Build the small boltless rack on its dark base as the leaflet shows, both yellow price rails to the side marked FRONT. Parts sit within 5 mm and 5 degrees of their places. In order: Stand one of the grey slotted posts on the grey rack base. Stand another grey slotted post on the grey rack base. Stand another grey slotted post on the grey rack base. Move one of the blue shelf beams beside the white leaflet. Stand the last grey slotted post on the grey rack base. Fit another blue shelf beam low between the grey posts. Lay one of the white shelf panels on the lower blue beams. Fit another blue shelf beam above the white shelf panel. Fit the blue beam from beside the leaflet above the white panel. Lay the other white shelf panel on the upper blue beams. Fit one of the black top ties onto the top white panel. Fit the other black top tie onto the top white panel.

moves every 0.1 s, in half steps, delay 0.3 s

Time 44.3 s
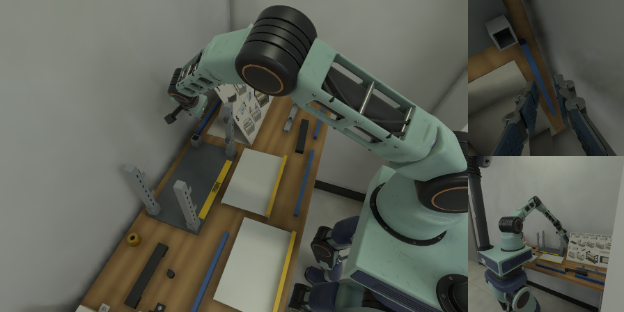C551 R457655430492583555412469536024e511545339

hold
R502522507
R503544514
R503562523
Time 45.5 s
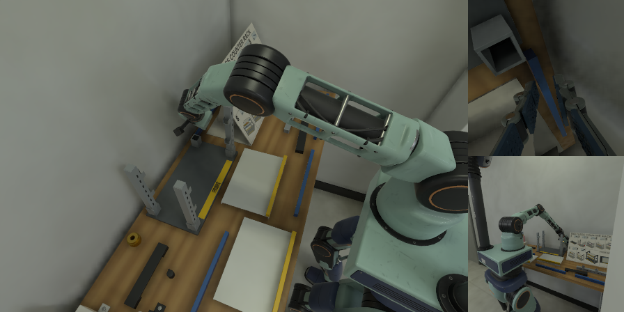C551 R458677438493583555412469535024e505562347

hold
hold
R501498499500500500476
hold
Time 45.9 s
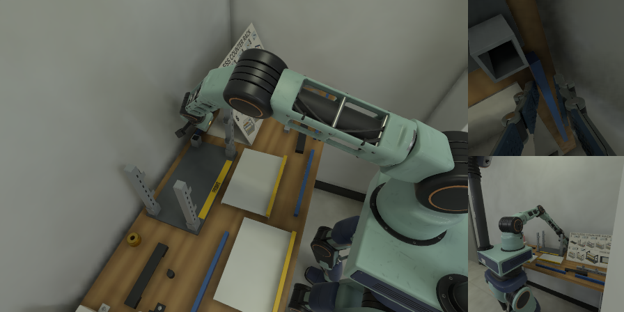C551 R458679439492583555412469535024e505564347

R500500500
hold
hold
hold
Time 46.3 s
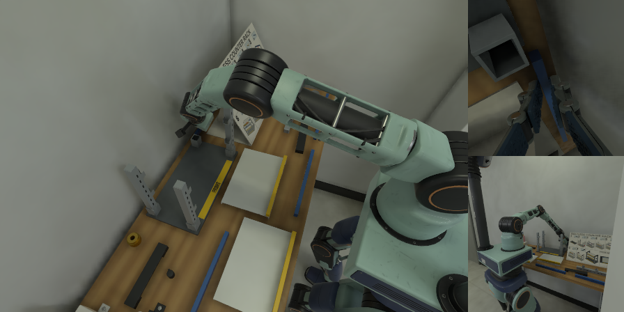C551 R458679439492583555412469535012e505564347

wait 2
R499492499
R500484497
R501470496
R501462496
R500458494e511466497
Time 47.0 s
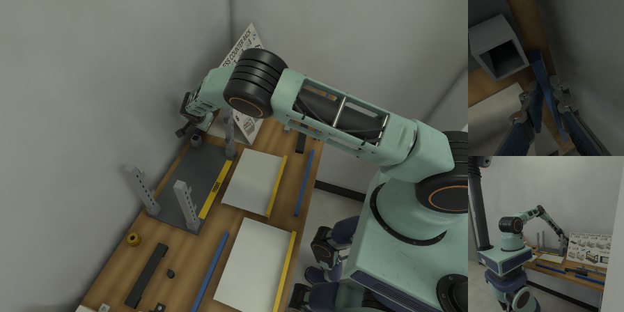C551 R458678439492583555412469535011e505562347

R500458494
R501466496
R501476496
R500486497
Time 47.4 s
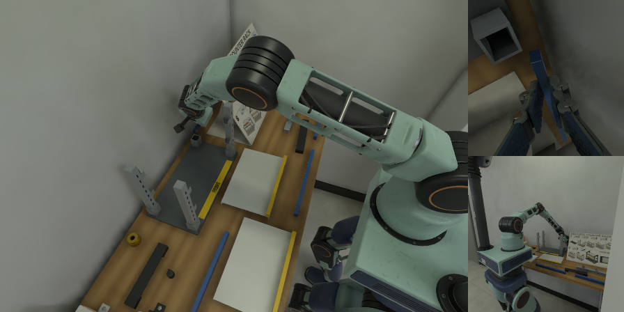C551 R458670437492583555412469535011e508555346

R500492500
hold
hold
hold
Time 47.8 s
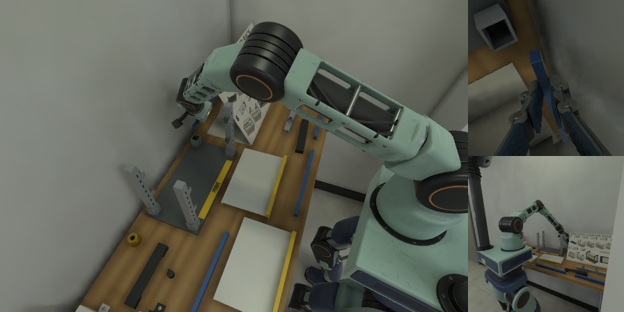C551 R459665437492583555412469535011e509552345

R501482499
R500464497
R499444496
R500432494
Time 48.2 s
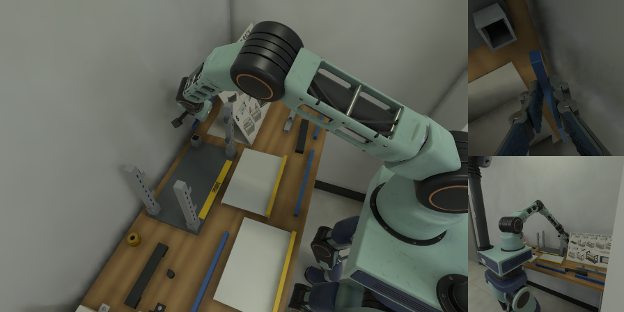C551 R459664437492583555412469535011e509551345

R497416494
R498406493
R498402493
R498402493
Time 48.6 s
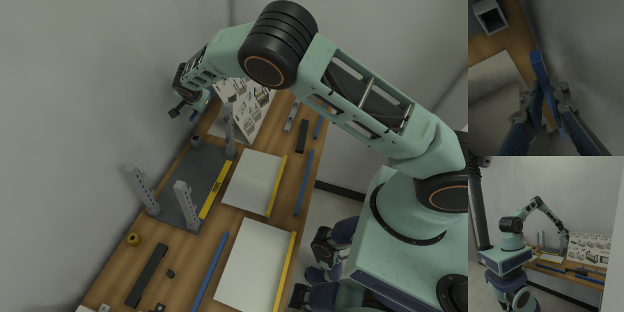C551 R458649436492583555412468535011e513542343

R497400494
R500402494
R500402494
R503404494
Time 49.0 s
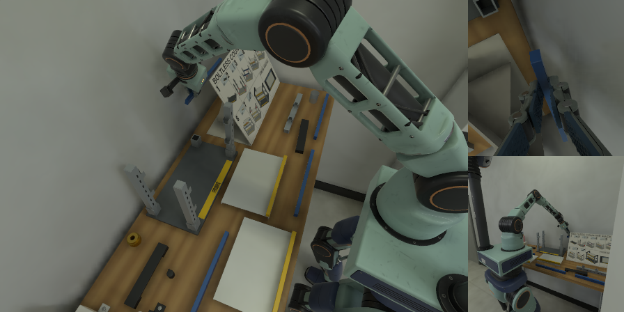C551 R458625434492583555412469535011e520531340

R515420493500500497500
R528438491499500496500
R542458491498500493500
R556474491497500492500
